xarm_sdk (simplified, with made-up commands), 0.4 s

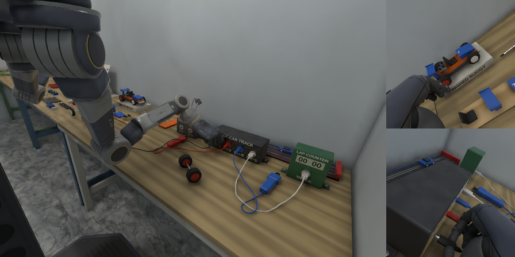R 546 -273 28, 29 -10 -95, 13 -98 14, 0, tips 19 35 106, 19 56 108, 6 45 62, -10 44 55, -22 42 51. L 427 539 195, 0 0 -100, -100 0 0, 96, tips 15 12 123, 21 -106 124, 4 -106 125, -13 -107 122, -28 -104 102. Base. Camera -59 -620 414, 72 56 -41, 62 -78 4
right.set_servo_cartesian([546.4, -273.4, 27.8, 171.7, -15.6, 9.5])
right.set_gripper_position(3)
right.move_thumb(19.3, 35.3, 105.8)
right.move_index(18.5, 56.3, 107.9)
right.move_middle(6.5, 45.0, 62.4)
right.move_ring(-10.2, 43.6, 55.5)
right.move_little(-21.9, 42.3, 50.6)
left.set_servo_cartesian([426.8, 538.6, 195.5, 179.9, -0.1, -90.0])
left.set_gripper_position(850)
left.move_thumb(15.0, 12.0, 123.1)
left.move_index(21.1, -105.6, 124.2)
left.move_middle(4.0, -106.2, 125.3)
left.move_ring(-12.6, -106.9, 121.5)
left.move_little(-28.2, -104.4, 102.2)
base.move(0.0, 0.0, 0.0)

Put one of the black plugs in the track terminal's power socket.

right.set_servo_cartesian([551.3, -271.9, 28.9, 171.6, -15.5, -0.5])
right.set_gripper_position(0)
right.move_thumb(20.3, 51.4, 96.8)
right.move_index(22.5, 39.3, 95.9)
right.move_middle(6.5, 45.0, 62.3)
right.move_ring(-10.3, 43.8, 55.1)
right.move_little(-21.2, 41.4, 50.9)
left.set_servo_cartesian([426.9, 538.6, 195.6, 180.0, 0.0, -90.0])
base.move(-0.1, 0.0, 0.0)
